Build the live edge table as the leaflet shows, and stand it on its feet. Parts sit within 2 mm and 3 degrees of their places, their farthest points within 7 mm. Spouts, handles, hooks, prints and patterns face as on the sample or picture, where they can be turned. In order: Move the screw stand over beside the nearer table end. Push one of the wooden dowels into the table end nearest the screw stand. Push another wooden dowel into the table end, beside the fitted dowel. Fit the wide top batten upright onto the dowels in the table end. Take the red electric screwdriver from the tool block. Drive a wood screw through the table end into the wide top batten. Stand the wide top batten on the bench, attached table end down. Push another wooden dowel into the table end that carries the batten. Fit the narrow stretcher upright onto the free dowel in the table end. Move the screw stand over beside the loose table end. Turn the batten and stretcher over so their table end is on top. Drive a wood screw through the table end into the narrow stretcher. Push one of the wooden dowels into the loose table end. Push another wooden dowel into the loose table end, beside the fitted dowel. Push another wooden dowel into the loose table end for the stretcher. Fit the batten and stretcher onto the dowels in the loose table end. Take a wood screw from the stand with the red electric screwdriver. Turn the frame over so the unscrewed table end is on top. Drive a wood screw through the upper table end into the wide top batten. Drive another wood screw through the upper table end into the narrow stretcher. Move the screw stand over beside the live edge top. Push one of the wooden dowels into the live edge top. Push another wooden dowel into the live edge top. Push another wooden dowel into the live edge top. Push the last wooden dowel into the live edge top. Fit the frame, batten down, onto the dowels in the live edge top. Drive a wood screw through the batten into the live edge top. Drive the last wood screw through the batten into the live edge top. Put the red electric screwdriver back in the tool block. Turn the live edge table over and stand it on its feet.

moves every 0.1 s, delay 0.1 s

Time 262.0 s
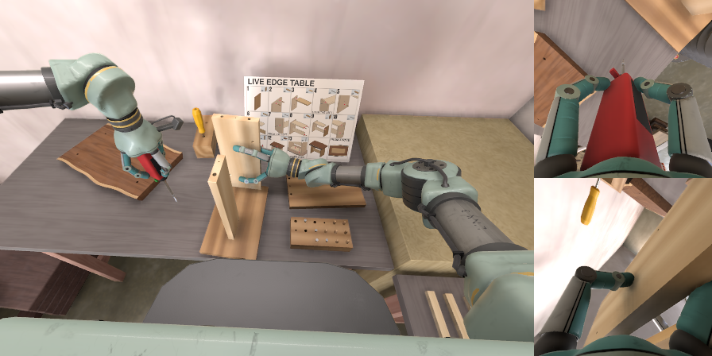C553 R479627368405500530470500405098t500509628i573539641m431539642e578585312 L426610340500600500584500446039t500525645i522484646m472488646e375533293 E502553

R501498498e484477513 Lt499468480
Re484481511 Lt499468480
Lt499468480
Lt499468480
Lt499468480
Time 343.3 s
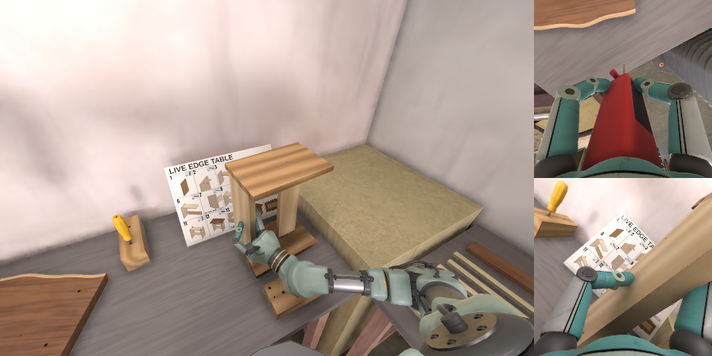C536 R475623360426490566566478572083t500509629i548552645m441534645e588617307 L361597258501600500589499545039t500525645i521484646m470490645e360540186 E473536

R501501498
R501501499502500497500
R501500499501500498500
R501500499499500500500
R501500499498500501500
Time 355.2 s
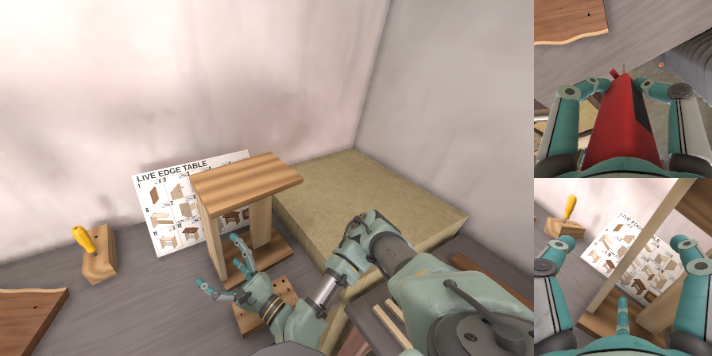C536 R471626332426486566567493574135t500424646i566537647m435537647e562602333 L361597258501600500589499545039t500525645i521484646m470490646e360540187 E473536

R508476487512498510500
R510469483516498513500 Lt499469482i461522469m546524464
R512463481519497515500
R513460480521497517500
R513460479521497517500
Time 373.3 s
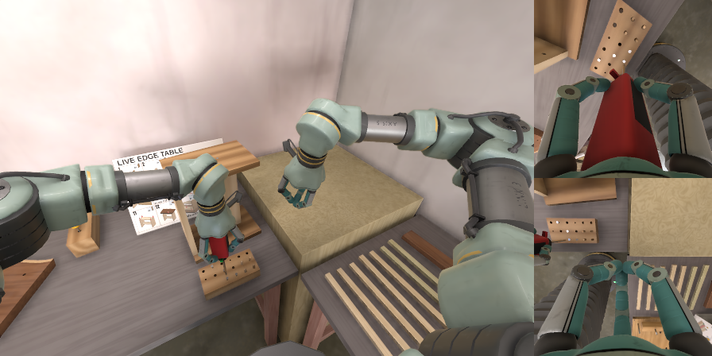C536 R516596357489597521599512496000t500491645i505504646m492502646e592542331 L467624339501600501600500495039t500525645i521484646m470490646e417546290 E473536

L500507498
L500506498
L500505498
L500504498
L499504498
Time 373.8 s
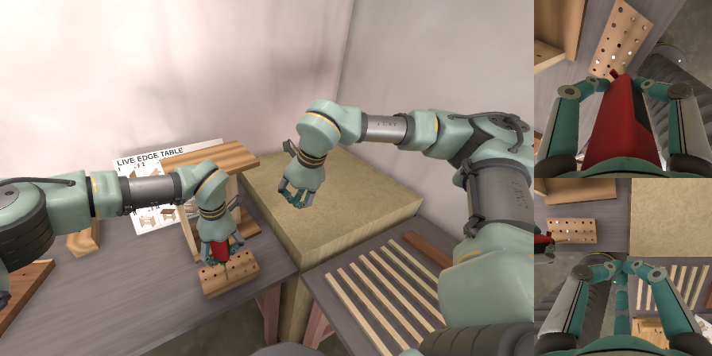C536 R516596357489597521599512496000t500491645i505504646m492502646e592542331 L467627339501600501600500495039t500525645i521484646m470490646e418549291 E473536

L499503498
L499503498
hold
hold
hold
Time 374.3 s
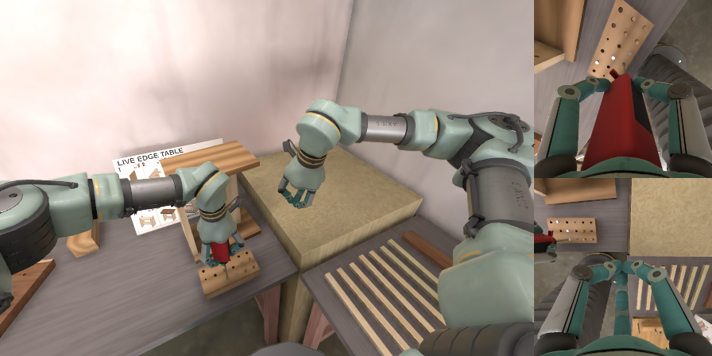C536 R516596357489597522599512496000t500491645i505504646m492502646e592542331 L467628339501600502600500495039t500525645i521484646m470490645e418550291 E473536

hold
hold
Ri497499498
hold
R500495495498501500500t500492503i506504502m495504502 L499498498
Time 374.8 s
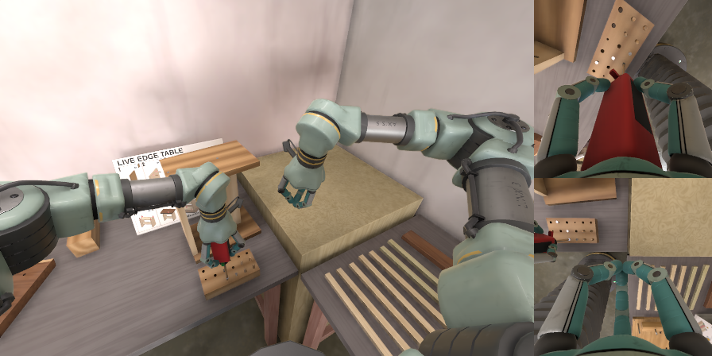C536 R516596357489597521599512496000t500491645i505505646m492502646e592542331 L467628339501600502600500495039t500525645i521484646m470490645e418550291 E473536

R502490490496502500500t500464507i532519507m469519507 L500495498
R504480482492503500500t500446505i553531504m446532503 L500490498
R506471473488505500500t500447499i554531498m447531498 L500485498
R508461464484508500500t500462494 L499481497
R509453457480509499500t500481495i518509494m485510495 L499479497
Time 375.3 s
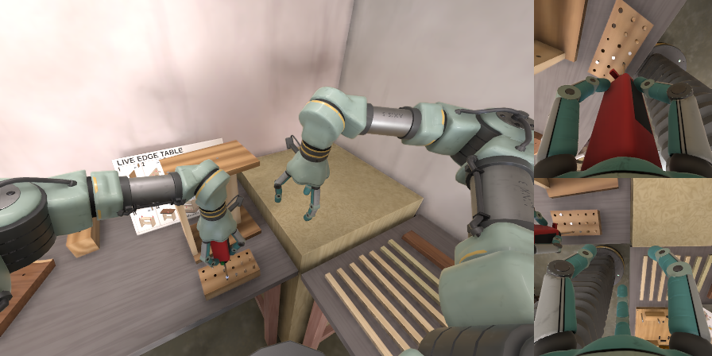C536 R519587348489599508599511488124t500431649i559536650m438534649e593539329 L467625339500600501600500495039t500525645i521484646m470490646e417547290 E473536

R510449454478510499500i507503497 L498477497
R510448453477510499500i502500499 L497476497
R510448453476510500500t500501500 L490476493
R510449452476510500500t500501500 L481479487
R510450452476510499500m500500499 L468484479
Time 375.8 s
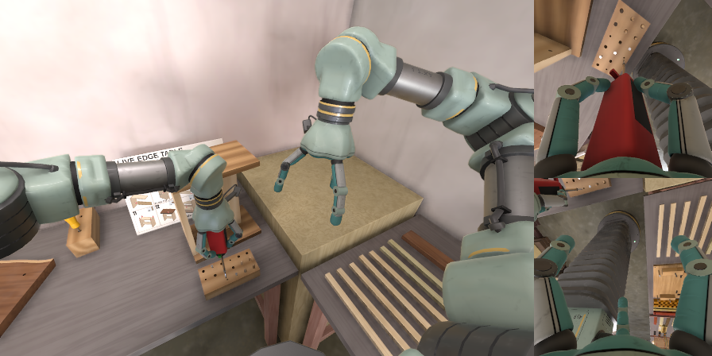C536 R523566329489597478596505472137t500424647i566539647m434538647e594532327 L465616338500600502600500495039t500525645i521484646m470490646e414540288 E473536

R509451452476511498500i500499499m501500499 L457491473
R507456452474511496500 L449496468
R504463453472510493500e500499500 L445499466
R501473454469510490500e498503503 L445500465499500500500
R498480456467510488500e498507504 L445500465
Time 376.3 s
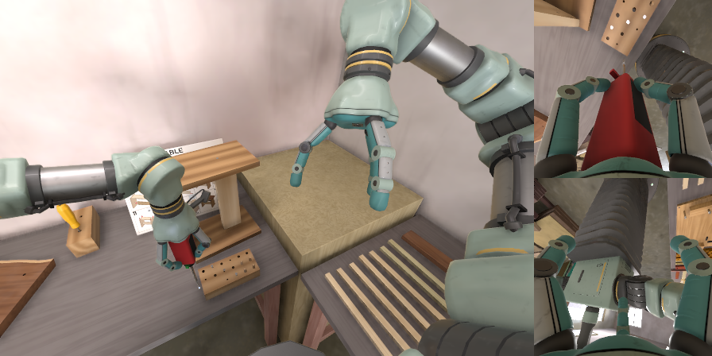C536 R527545304488578439588480457135t500424647i565538646m435538646e595530326 L441614324501600502600499495039t500525645i521484646m470490646e392537275 E473536

R497485456466510486500 L445500466
R496488456465509485500 L445500465
R495489457465509484500 L445500465
R494490460465508484500 L445500464
R492492467465506483500e502514502 L444500465499500501500
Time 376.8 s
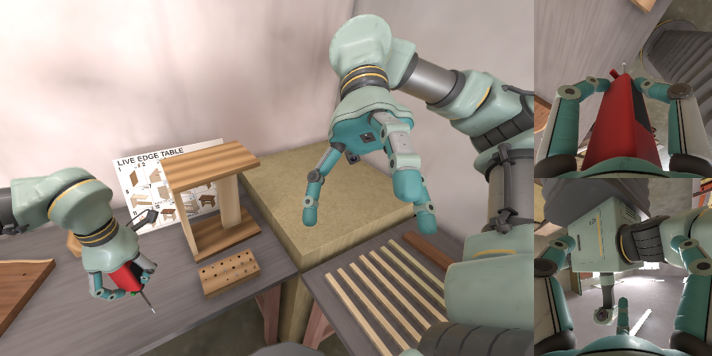C536 R525539284491538408572439468135t500424647i566538646m435538646e597536326 L416615308501600501600499495039t500525645i521484646m470490646e373536254 E473536

R491495476465504482500e498513504 L444500465
R488498487466501480500 L444500466
R487500495467498480500 L445501466
R486501499467496480500 L449500468499500500500
R486502500467496480500 L455500471
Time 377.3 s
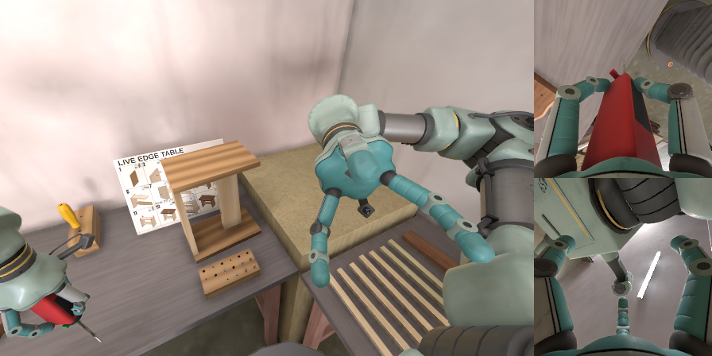C536 R520536279494486401547412509135t500424647i566538646m435538646e594544331 L391616293501600501600499495039t500525645i521484646m470490646e362537231 E473536

R486502502467495480500 L465499477
R487502505467494481500e482520513 L476499484
R488502511467491481500 L487498491
R487502517468489483500
R487502525468486484500
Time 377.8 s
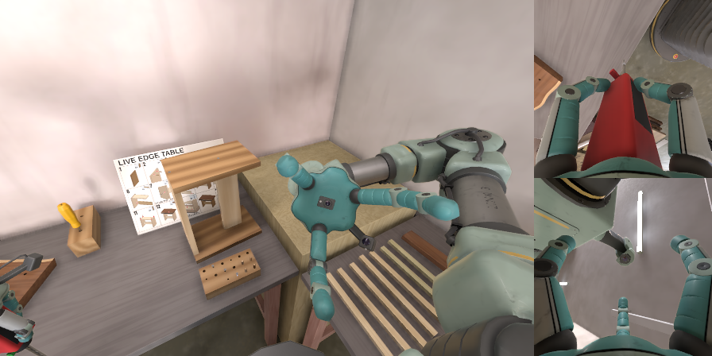C536 R514536283493444418519418554135t500424647i566538646m435538646e586554337 L380616287501600500600499495039t500525645i521484646m470490646e360538221 E473536

R486502530468485486500 L501498499
R490501524476488490500
R495500512487493495500
hold
hold
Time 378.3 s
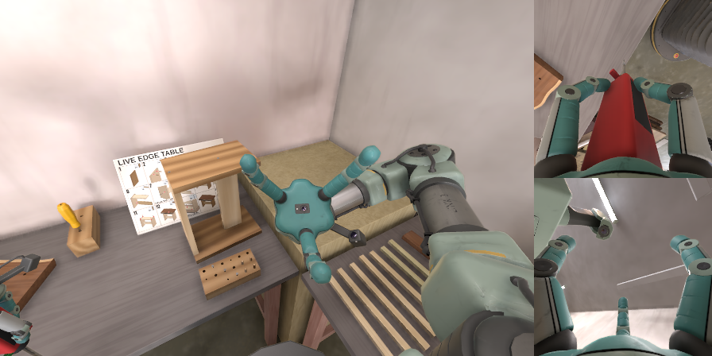C536 R509536293494418443494443582135t500424647i566538646m435538646e579561339 L380616286500600500600500495039t500525645i521484646m470490646e360538221 E473536

hold
hold
hold
L502498500
R502499499 L502498501
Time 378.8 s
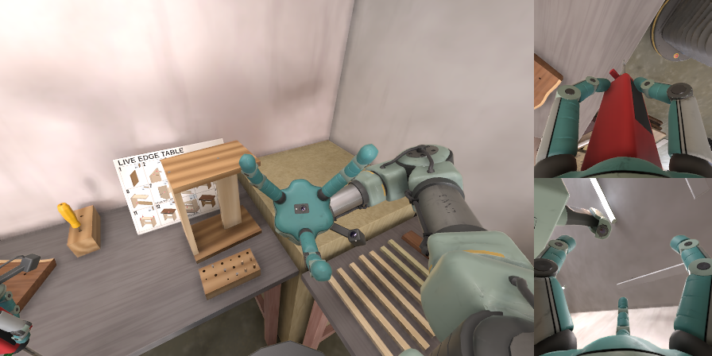C536 R509536293494418443494443582135t500424647i566538646m435538646e578561340 L380616286500600500600500495039t500525645i521484646m470490646e360538221 E473536

hold
hold
hold
R496499512489494495500e490504503
R491500525477487491500e483512505
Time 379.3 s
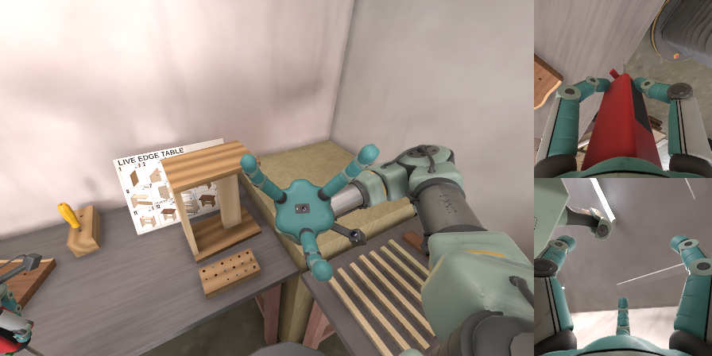C536 R509536294493417445492446584135t500424647i566538646m435538646e578562340 L380616287500600500600500495039t500525645i521484646m470490646e360538222 E473536

R486501535469482488500e480516506
R485502536467482489500e481517505
R483503537467481491500e479513506
R482504537467480493500e476513505
R479506537467479497500e473514506
